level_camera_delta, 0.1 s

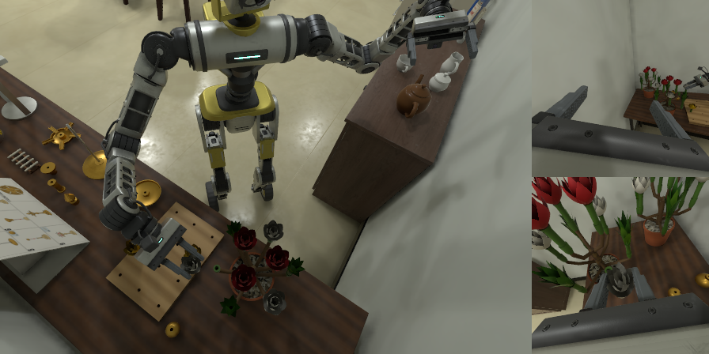R -125 672 123, 70 58 -41, -51 0 -86, 39. L 447 359 552, -16 10 -98, -92 36 18, 110. Base. Camera 918, 7 87 49, 100 -8 0

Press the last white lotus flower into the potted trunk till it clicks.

R525463501500503500497 L500500500 B500500500
